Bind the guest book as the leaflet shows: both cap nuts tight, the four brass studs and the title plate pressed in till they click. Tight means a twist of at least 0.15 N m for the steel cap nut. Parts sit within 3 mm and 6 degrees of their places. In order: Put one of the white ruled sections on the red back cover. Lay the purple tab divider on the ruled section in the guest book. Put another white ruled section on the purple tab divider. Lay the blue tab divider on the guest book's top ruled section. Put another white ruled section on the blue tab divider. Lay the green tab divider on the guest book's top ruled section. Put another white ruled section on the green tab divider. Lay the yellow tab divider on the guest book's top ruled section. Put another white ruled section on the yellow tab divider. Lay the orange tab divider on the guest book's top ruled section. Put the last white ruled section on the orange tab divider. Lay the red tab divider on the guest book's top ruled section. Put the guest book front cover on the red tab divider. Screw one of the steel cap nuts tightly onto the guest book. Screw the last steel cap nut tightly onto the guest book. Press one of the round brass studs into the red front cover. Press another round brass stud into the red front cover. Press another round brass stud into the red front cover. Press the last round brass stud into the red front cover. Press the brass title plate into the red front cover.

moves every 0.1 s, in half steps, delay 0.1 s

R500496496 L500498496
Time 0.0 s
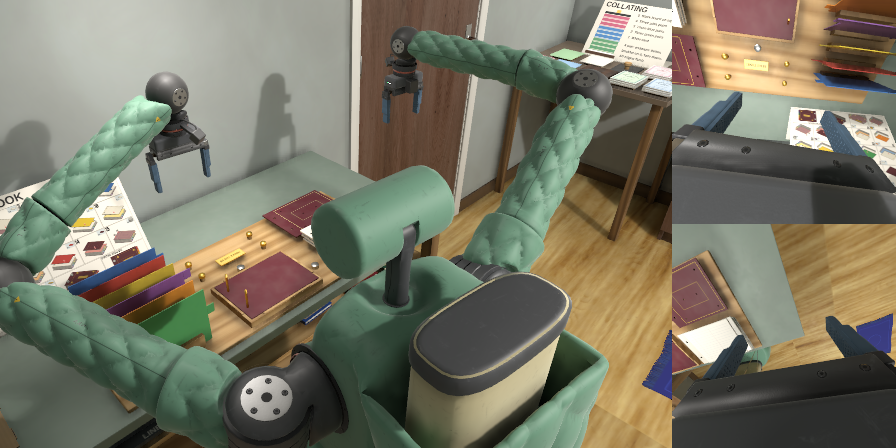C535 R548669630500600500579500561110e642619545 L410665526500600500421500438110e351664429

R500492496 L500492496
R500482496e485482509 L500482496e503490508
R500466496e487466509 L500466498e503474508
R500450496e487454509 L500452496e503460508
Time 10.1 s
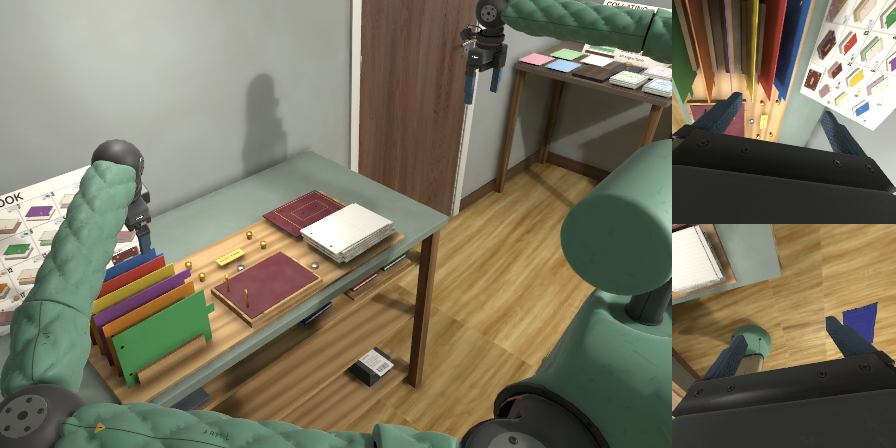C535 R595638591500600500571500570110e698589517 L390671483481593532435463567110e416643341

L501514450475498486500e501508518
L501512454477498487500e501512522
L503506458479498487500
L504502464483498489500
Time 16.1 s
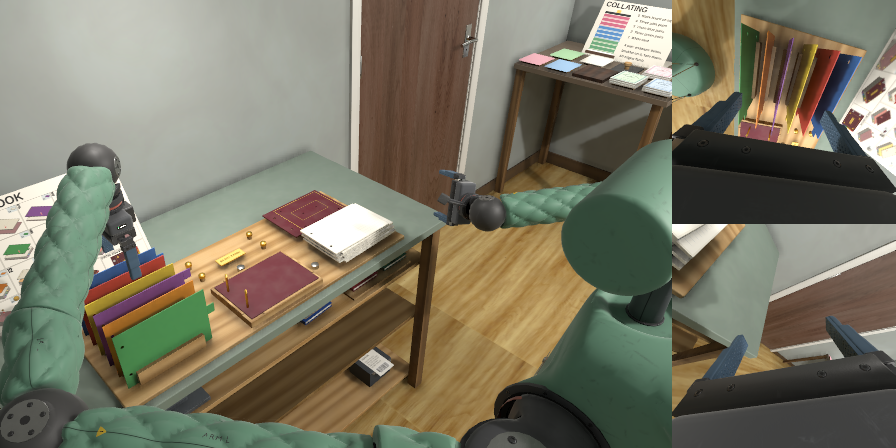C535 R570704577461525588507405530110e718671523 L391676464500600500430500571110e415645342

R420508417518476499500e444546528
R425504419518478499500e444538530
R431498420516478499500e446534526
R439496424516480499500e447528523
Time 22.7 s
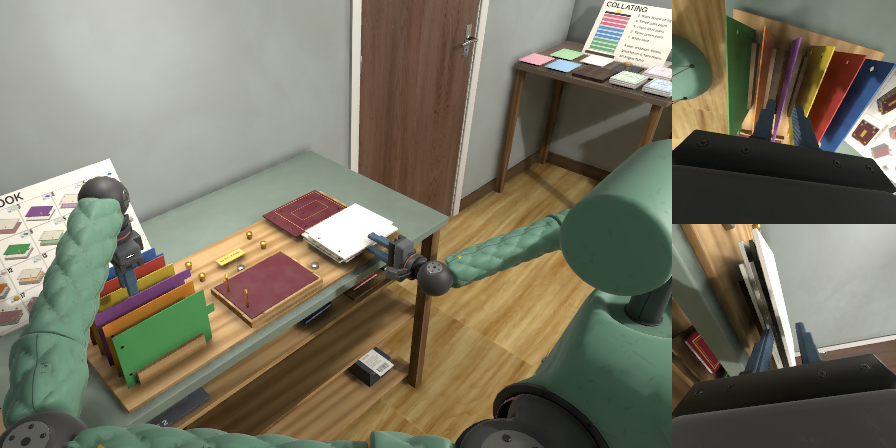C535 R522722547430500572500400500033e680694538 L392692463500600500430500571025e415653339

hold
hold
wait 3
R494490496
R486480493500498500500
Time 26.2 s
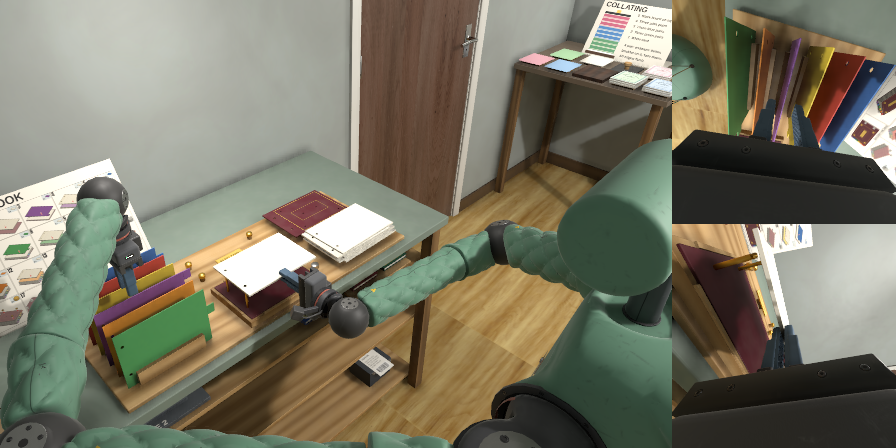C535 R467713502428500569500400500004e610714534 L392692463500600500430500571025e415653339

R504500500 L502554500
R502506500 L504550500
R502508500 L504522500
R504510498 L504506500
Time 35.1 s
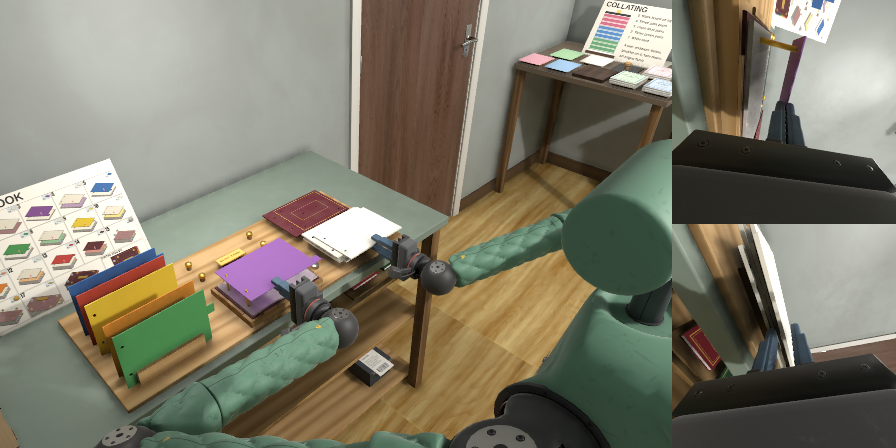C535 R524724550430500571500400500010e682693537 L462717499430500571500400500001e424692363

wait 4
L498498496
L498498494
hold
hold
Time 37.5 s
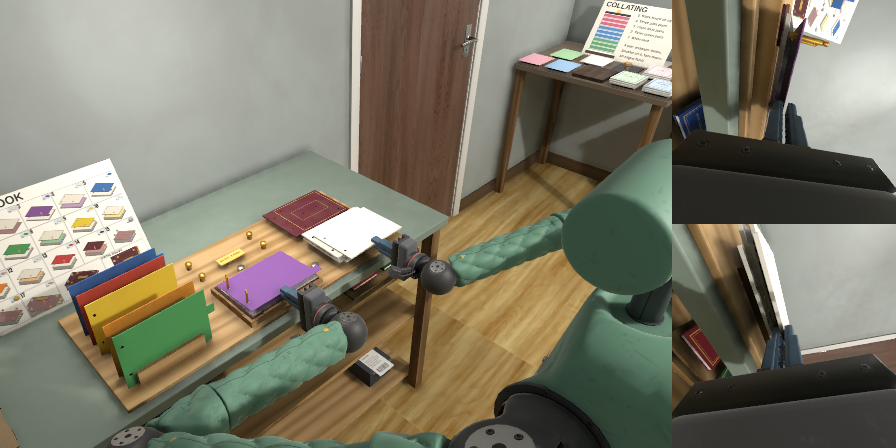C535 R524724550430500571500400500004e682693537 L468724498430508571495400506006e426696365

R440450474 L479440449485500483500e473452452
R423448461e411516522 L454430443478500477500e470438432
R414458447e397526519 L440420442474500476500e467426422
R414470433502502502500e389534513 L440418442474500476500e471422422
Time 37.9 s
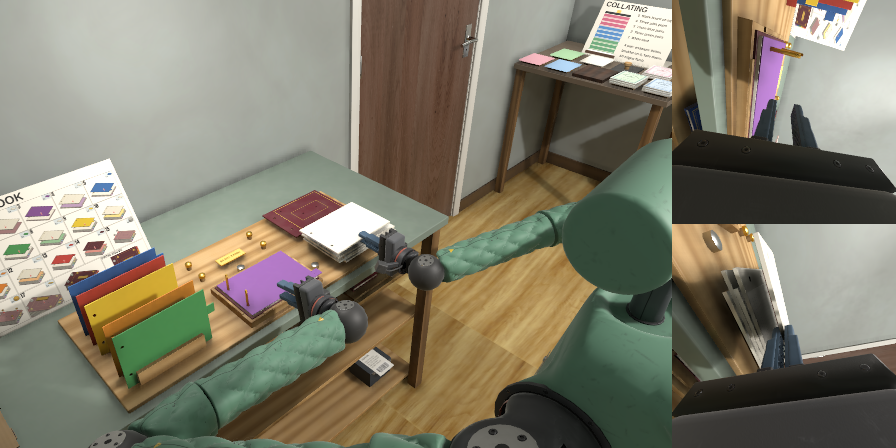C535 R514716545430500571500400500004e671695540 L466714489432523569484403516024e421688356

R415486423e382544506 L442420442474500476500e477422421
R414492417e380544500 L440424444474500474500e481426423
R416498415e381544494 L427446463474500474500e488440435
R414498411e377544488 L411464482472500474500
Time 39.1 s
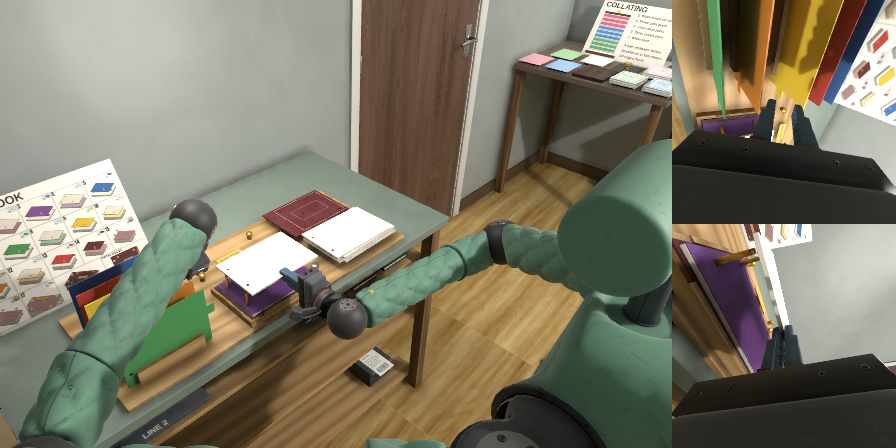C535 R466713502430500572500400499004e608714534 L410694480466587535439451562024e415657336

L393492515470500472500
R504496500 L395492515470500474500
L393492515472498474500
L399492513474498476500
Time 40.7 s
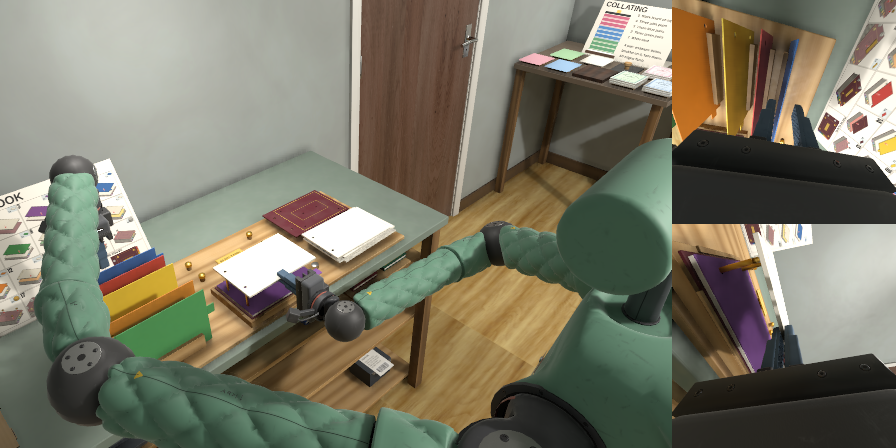C535 R466713501430500571500400499004e608714534 L369693485500600500430500572024e420651369

hold
hold
hold
L504526498
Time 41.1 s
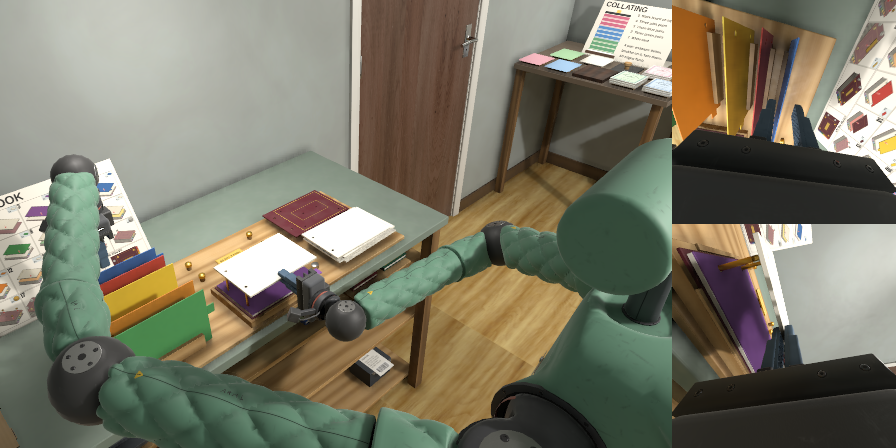C535 R466713501430500571500400499004e608714534 L369692486500600500430500572024e420651369

R502498500 L506554498
R500504500500502502500e496504498 L504552498e507528522
R500508500e496508496 L502526500
R502510500 L504502500500498500500
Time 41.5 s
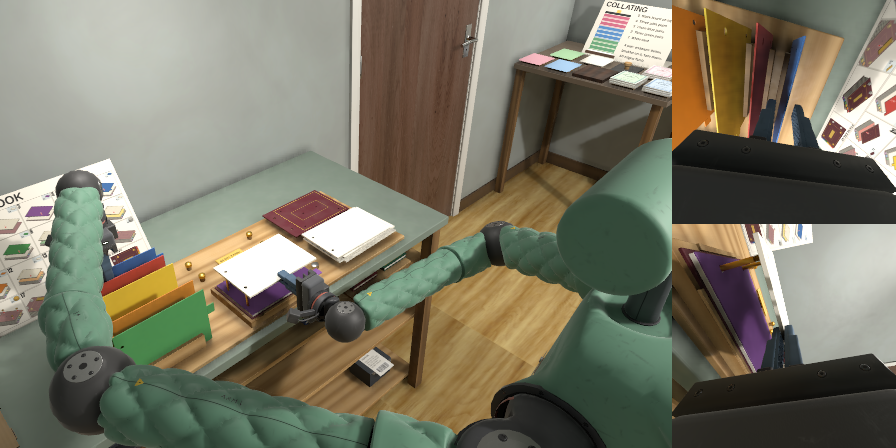C535 R466714501430499572500400499004e608714534 L369701486500600500430500572024e420655369

R504510500
R504506500 L504494500500500500500
L502496500
hold
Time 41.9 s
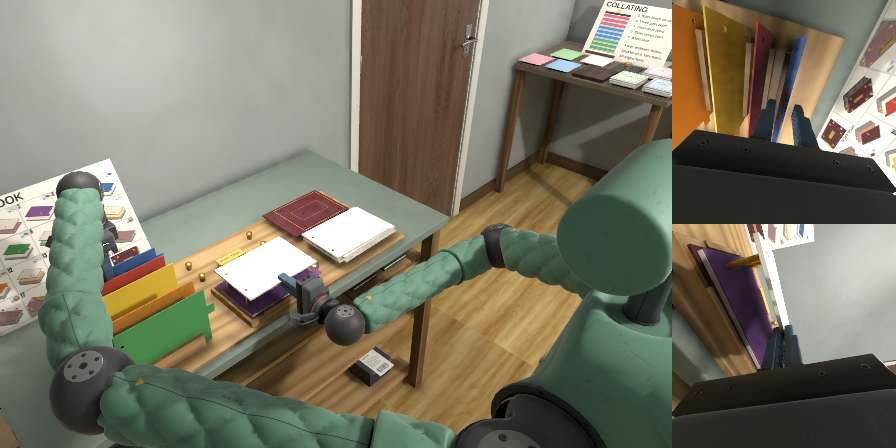C535 R466716501431499572501400500004e608716533 L369702486500600500430500571024e420655369

R502498498 L504498500500500500476
L504496500
hold
hold
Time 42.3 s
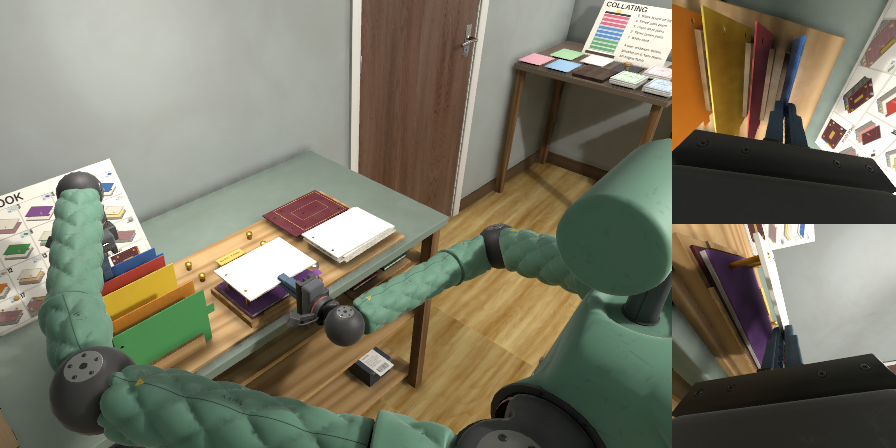C535 R466717501431499572501400500004e608716533 L369702486500600500430500571001e420655369

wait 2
R502506500498500498500 L502478500
R502516500496500496500 L502458500
R502528500493500492500 L504426500
R504530500491500493500 L504402500e512462531
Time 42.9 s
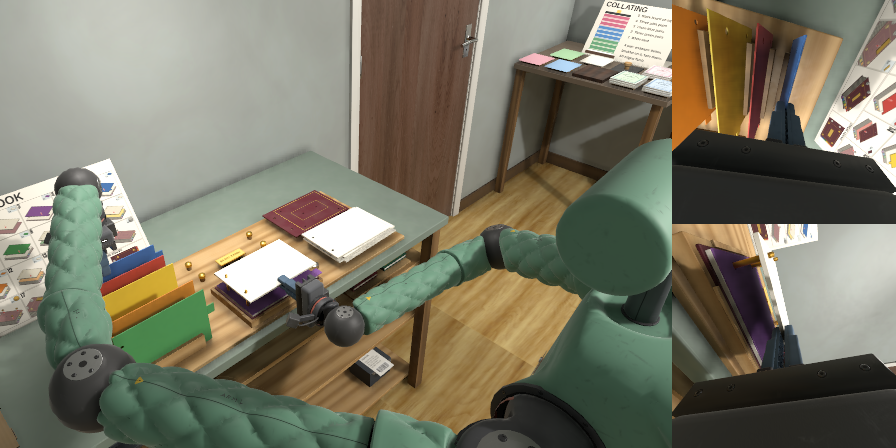C535 R466718501431502572499400501004e608717533 L369698486500600500430500571001e420654369

R504520500494500494500 L504384500e514450535
R502508500496500498514 L506380500e516446537
R502500500500500500505 L510388501502500502500e516452531
R502498500500500500500 L518400501504500506500
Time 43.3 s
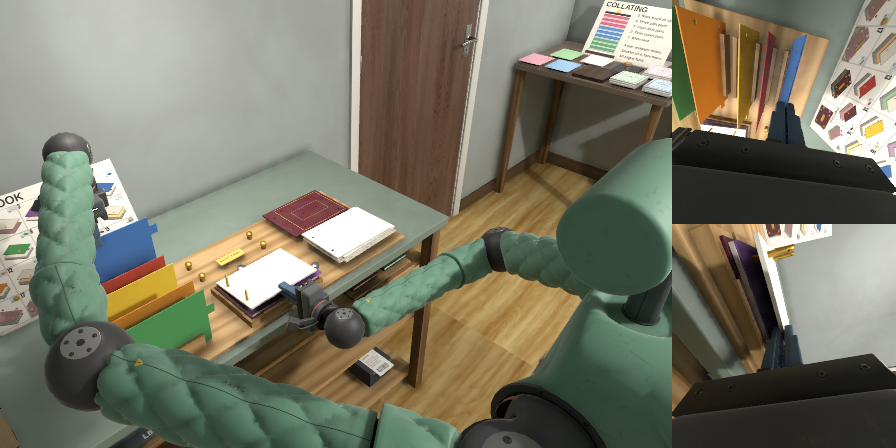C535 R466723501431508572495400506004e609718532 L370678486500600500430500571001e421643371

L538436500511500513500
R504496500 L558470500517500519500
R512496499 L574500499524500525500
R524496500 L586512502530500526500
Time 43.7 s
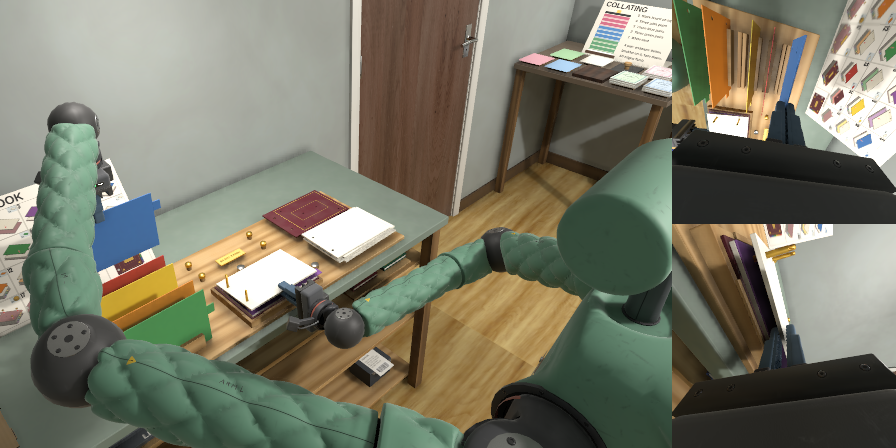C535 R466723501431508572495400506009e609718532 L376664486492599507430489571001e420638364

R540494501e529494510 L590518502530500526500
R554492502e541490513 L590518504530500528500
R565492510 L592520504530502528500
R572494523502500500519 L590518502530502526500
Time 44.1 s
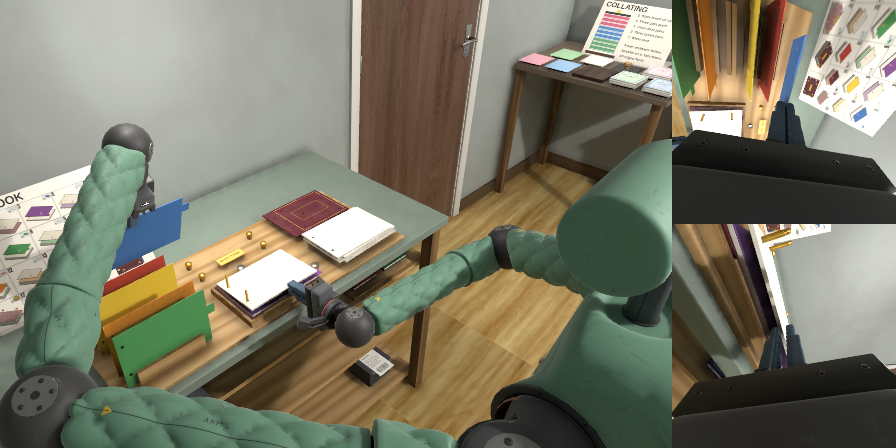C535 R473723502431508572495400506009e615717534 L393667486472592527435461566001e416644348

R577498547502500502500e589480520 L588516500528500526500e496526470
R581502569502500504500e606470523 L590518500528500528500e497524478
R586506583504500504500e615466519 L592516502530500528500e497526486
R586508585504500504500e617466512 L592516502530502528500
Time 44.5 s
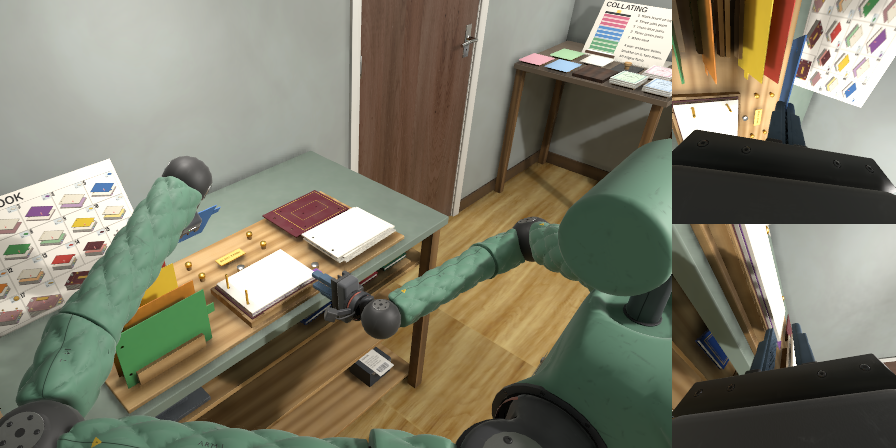C535 R488723510431506572496400505028e633713538 L411671487455577545446437555001e415648339

R584508583e613462509 L590512500530502528500
R584510583502500504500e610462503 L590516498528500528500
R586508583504500504500e608460499 L588518500528500528500
R583506581e600460494 L584524505528500526500
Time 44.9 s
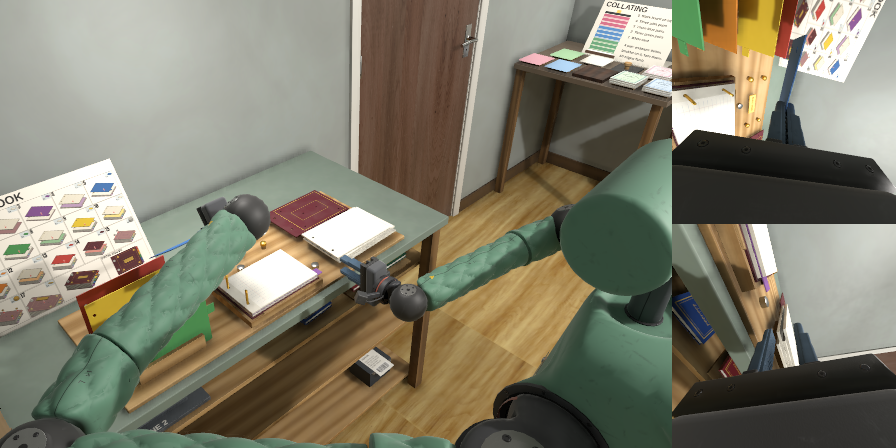C535 R506725528430503572498400502028e657705540 L430675487441556559461417540001e415654338

R577506575502500502500e590460492 L577544509528500526500
R564504562502500504500e569470489 L565560516526500524500
R541504539e542482493 L560580524524500525500
R517500517 L554590527524500523500
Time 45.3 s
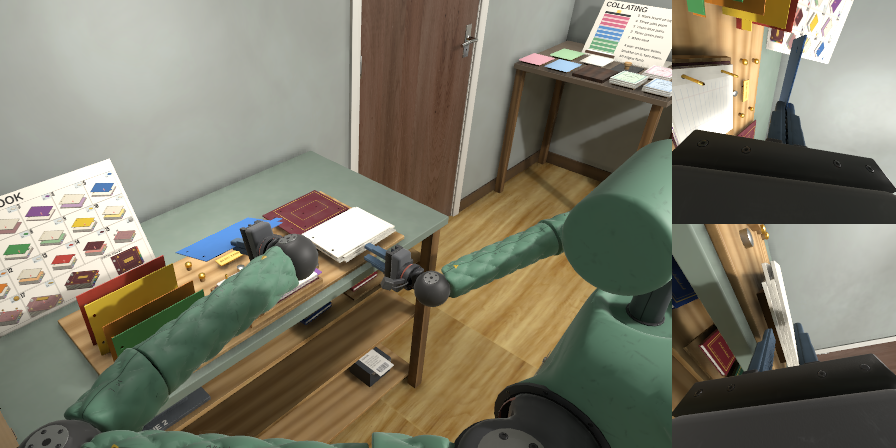C535 R521727543430500572500400501028e677697538 L446683489433532568478405523001e416664345

R502498502 L550592527524500523500
L550590527521500521500e526586558
L548580525519500519500e526572556
L537564520515500513500e525556548
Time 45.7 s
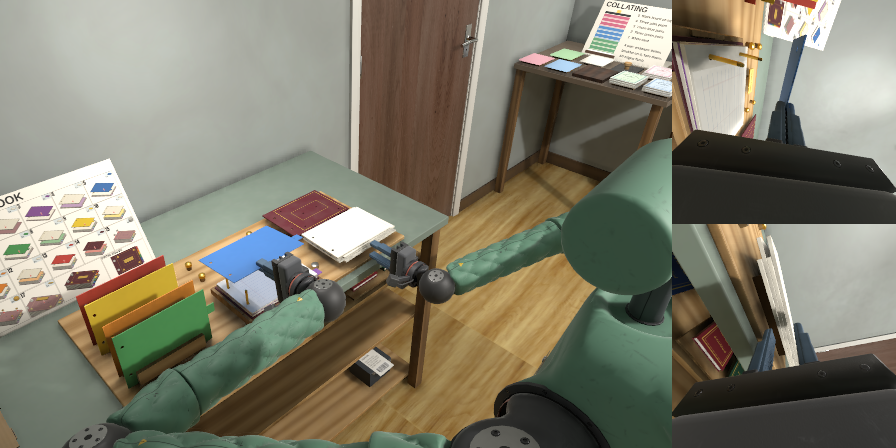C535 R523727546430500572501400500028e680695537 L457703495430510571493400507001e420682356

L525548512509500507500
L512524507502500504500
L504508502
L502500500
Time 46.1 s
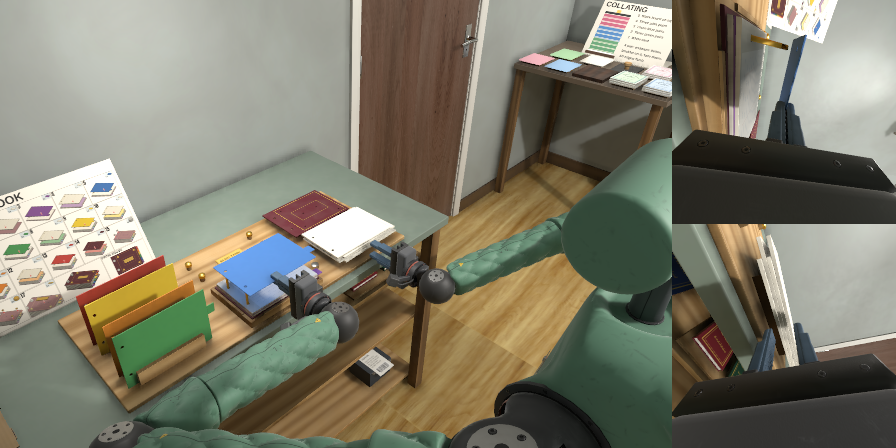C535 R524727546430500572501400500028e680695537 L462713499430500571500400500001e423690363

hold
hold
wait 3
R498496496 L498498496
hold
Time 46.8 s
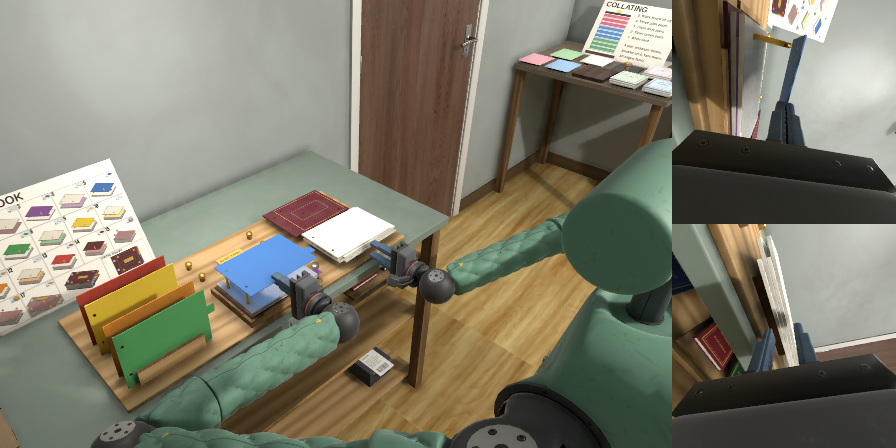C535 R523727546430500572501400500028e680695537 L462713499430501571500400501001e424690363

L498498496
hold
hold
R489496511 L500498496502500500500
R475496522 L500500496
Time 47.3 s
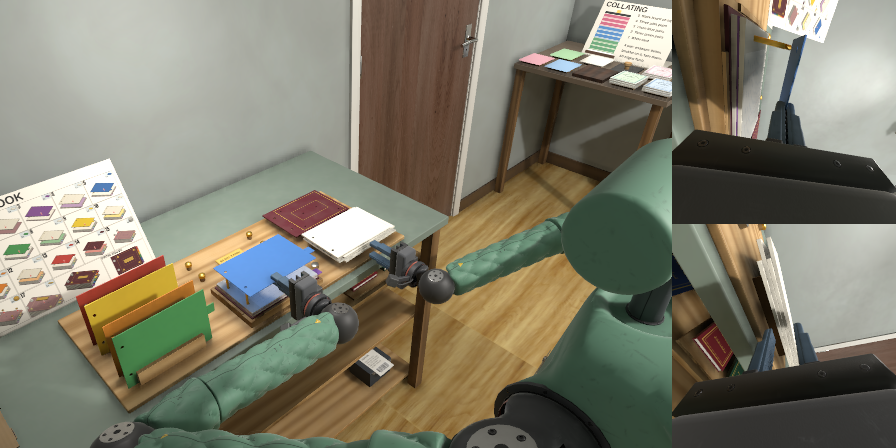C535 R523727546430500572501400500028e679695538 L462714499430501571500400501001e423690363

R468496528502498498500 L500504496
R470496528502498498496 L500508498
R479496519 L502510498502500502500
R489498509 L502512498
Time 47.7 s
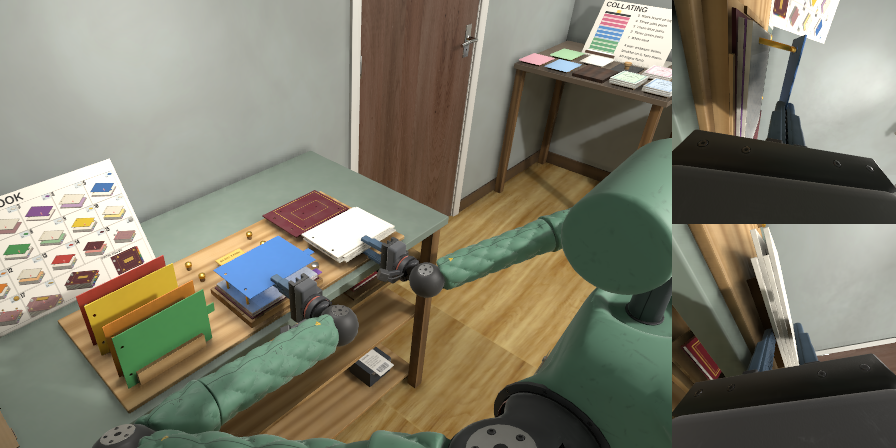C535 R517727552430500571500400499028e676696539 L462715499430500571500400500001e424691363

R498500500 L500508496
R502500496
R509500487
R519500479
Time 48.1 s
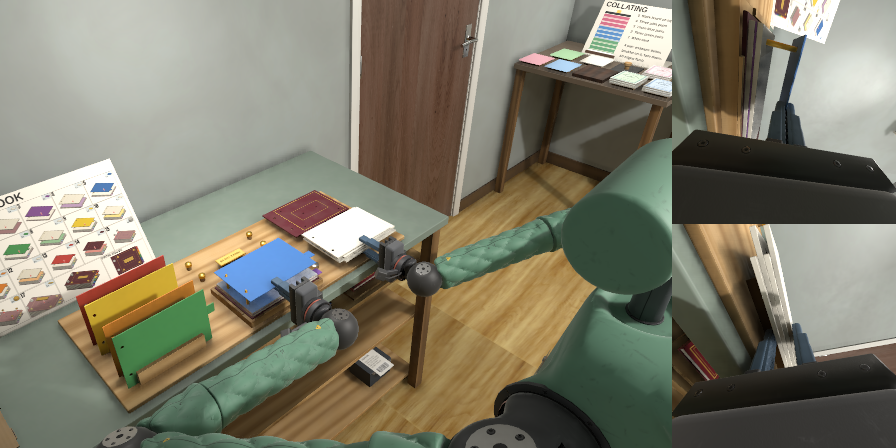C535 R516727552430500571500400499024e675697539 L462717499430499571500400499001e424693362

R524500474e508498497 L500496498500500500500
R522500474e508496499
R517500479
R509498487
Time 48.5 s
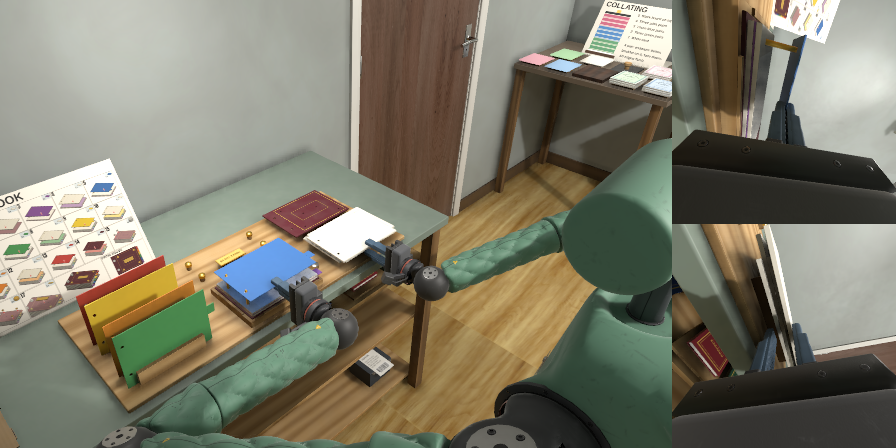C535 R521728548430500571500400499024e677696538 L462717499430499571500400500001e424693362

R506488494
R504480494
hold
R502490496
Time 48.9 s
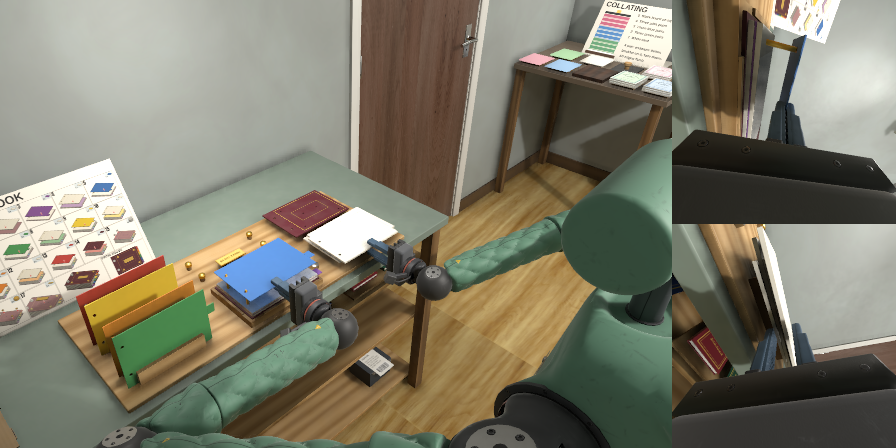C535 R522726547430500571500400500024e679695538 L462717499430499571500400500001e424693362

hold
R500496498500500500477
hold
hold
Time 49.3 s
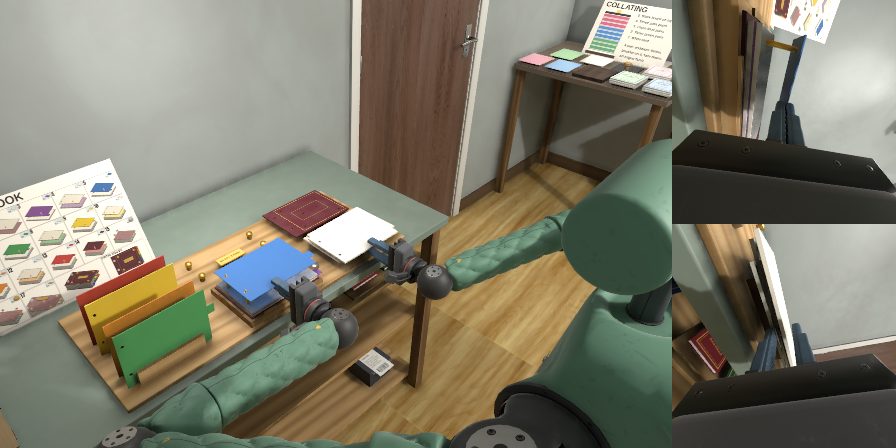C535 R522725547430500571500400500013e679695538 L462717499430499571500400500001e424693362

hold
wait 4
L500508498498500498500
L500516498496500494500
L500524496491500491500e502504504
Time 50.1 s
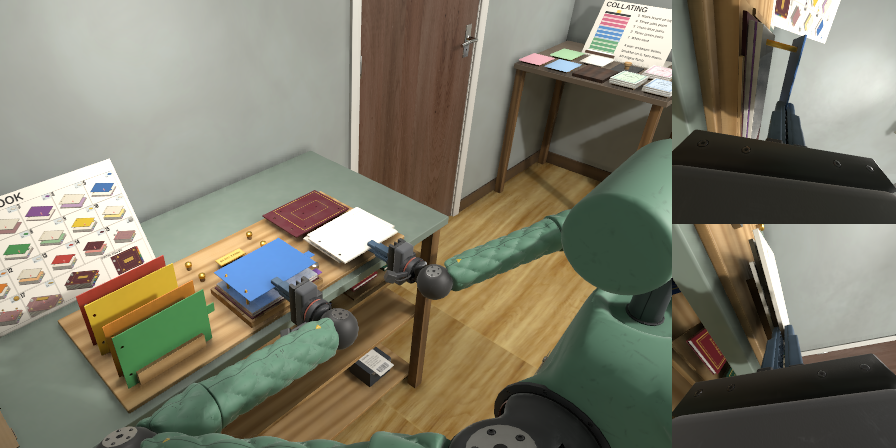C535 R522725547430500571500400500004e679695538 L462718499430500571500400500001e424693362

L500530496491500489500e500500502
L500522498493500490500e502506502
L500506498498500494507e502506502
hold
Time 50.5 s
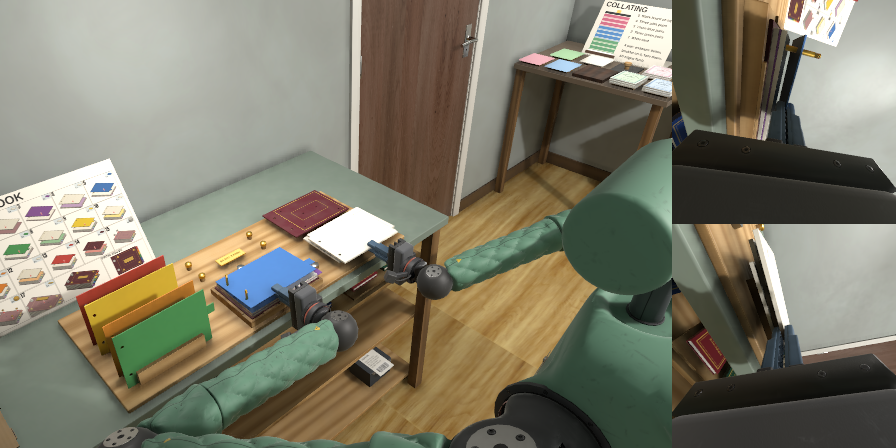C535 R522725547430500571500400500004e679695538 L462723499430507571495400505001e424693362

hold
hold
L502498498
L512496497
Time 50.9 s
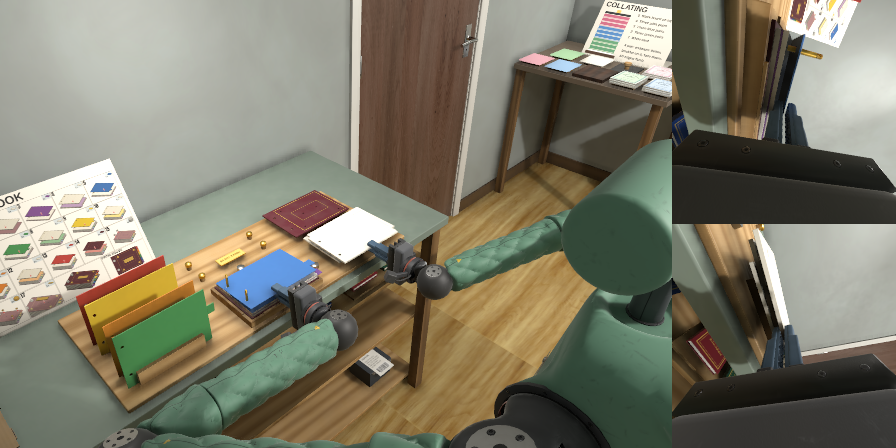C535 R522725547430500571500400500004e679695538 L462723499430508571494400505006e424694362

L524496498
R500494498 L538494498
R498490496 L544492493498500500500
R486476493 L533478478496500496500
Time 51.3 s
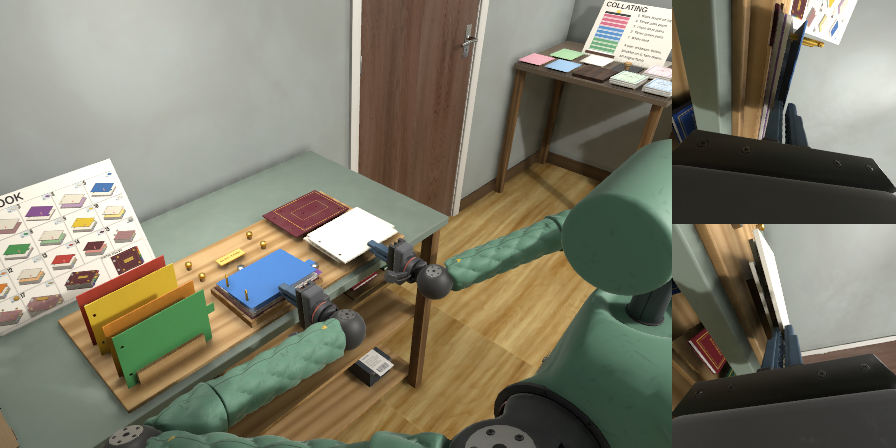C535 R522725547430500571500400500004e679695538 L467722499430508571494400505006e425695365

R469458488 L510460461491500491518e487474481
R444444478502498500500 L477442447483500483500e473450452
R428440465502496500500 L452430441476500477500e467436430
R416454447 L440424438474500476500e467428418
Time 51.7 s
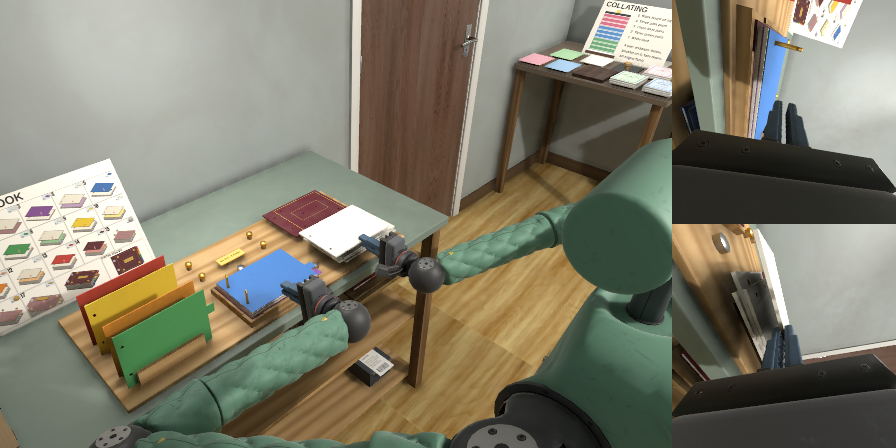C535 R513717544429500570499400500004e673694540 L467714491431520570486402515018e423690361

R418472433e397526513 L440424440474500476500e471422420
R417488423500498502500e386536505 L440424440474500474500e477424419
R416494417e382542500 L440428440472500474500e485428417
R416498415e379546492 L440450446472500474500e489442429
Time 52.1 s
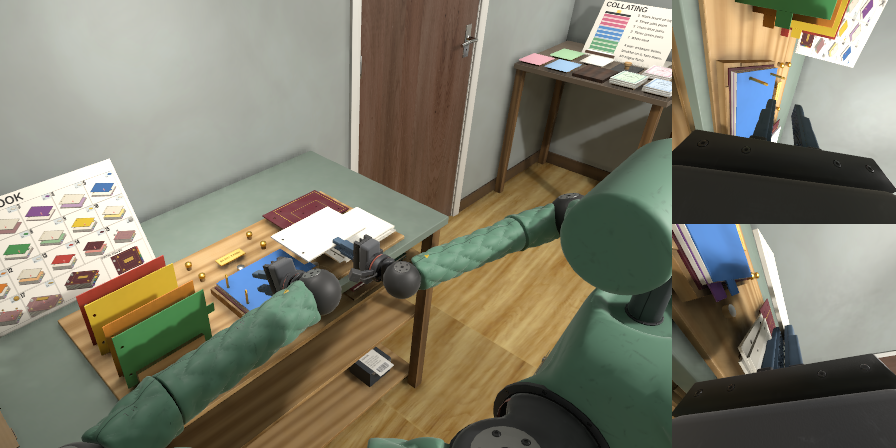C535 R496713531428500570500400500004e654699542 L455699479437545564469411532024e417674343

R416496413e377542486 L441470454472500472500e494454440
R414496413e375538482 L437486460470500470500e499464448
R418498417e378536476 L435494462470500470500e499472456
R429498426e394532473 L439498462472500472500e502478464
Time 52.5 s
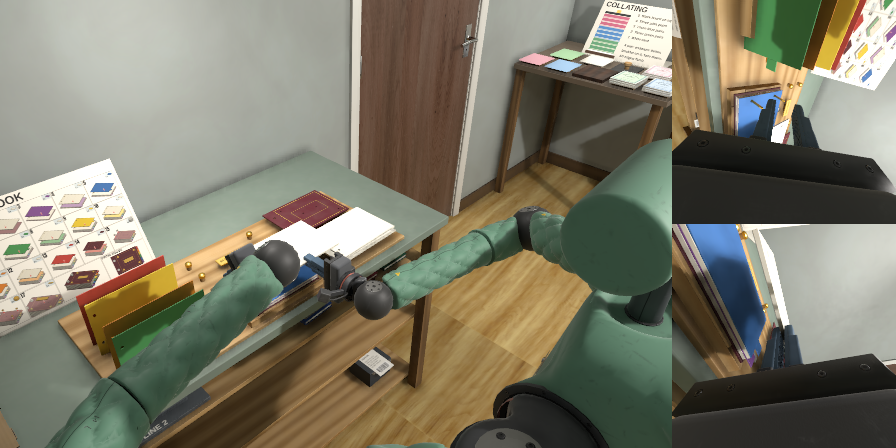C535 R479713514428500569500400500004e629707540 L442694469449568552452427549024e415663329

R440500436e410526474 L439496462472500472500
R459500455 L442496464470500472500
R478500475 L442496464470500472500
R493498490 L444494464470500472500
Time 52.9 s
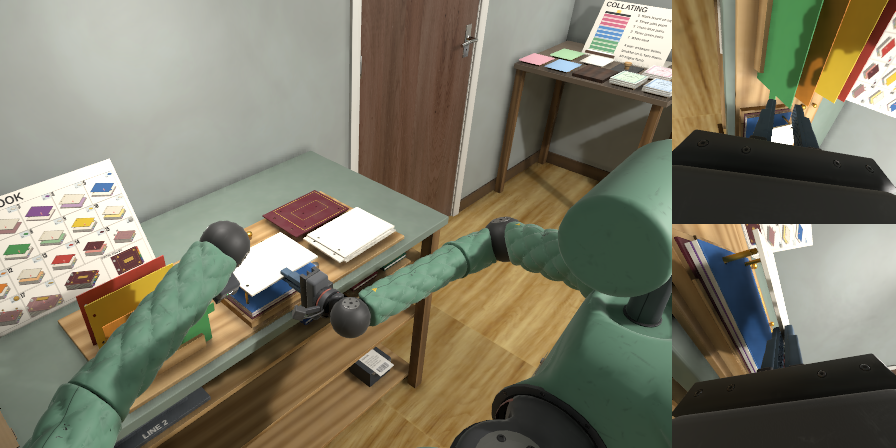C535 R467713502428500570500400500004e611712535 L429694462465586536440449561024e415658321

L441494462470500470500
L441494462470500470500
L444494464470500472500
L444492464470500474500e498490524
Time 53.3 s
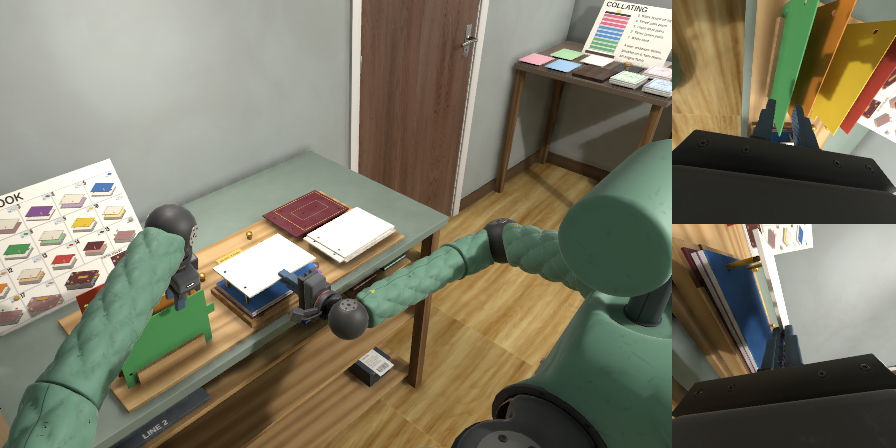C535 R466713501428500569500400500004e610713535 L416694454485597517432477569024e415656319

L450492467474500478500e498490526
L466492476483500483500
L483494487489500491500
L494496494
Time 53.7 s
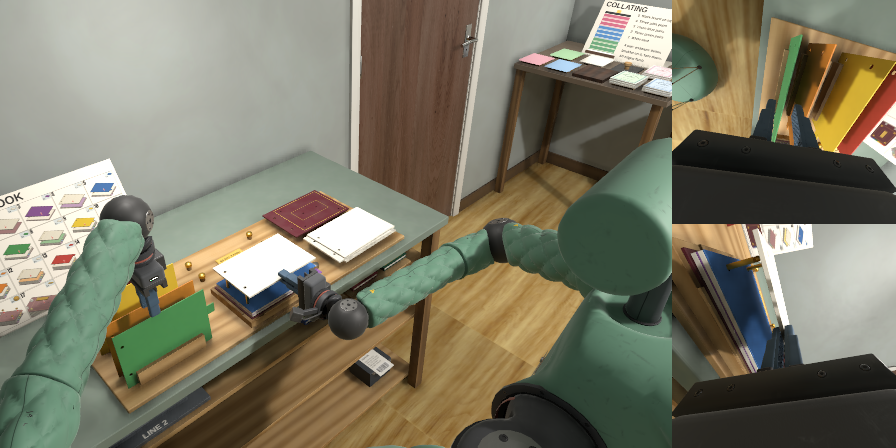C535 R466713501428500569500400500004e610713535 L407693448500600502430499572024e415654322

hold
R502496500
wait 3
L504496500
R504496502 L506496502
L506496504
